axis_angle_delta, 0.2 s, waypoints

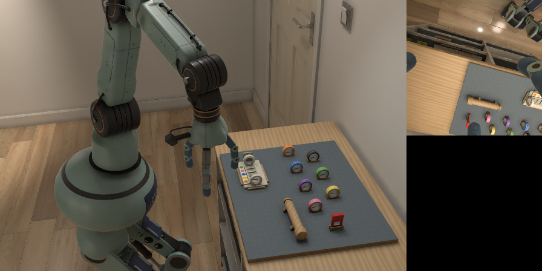R 289 -297 352, 0 0 -100, 0 100 0, 119, tips 0 -77 147, 54 31 151, -54 31 151. Base. Camera 416 -1188 1041, -13 83 -55, 99 12 -6

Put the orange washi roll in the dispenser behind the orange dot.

gripper: 9.4; thumb: 0.0 0.6 0.1; index: -1.5 -0.9 0.1; middle: 1.5 -0.9 0.1
base: 0.0 0.0 0.0
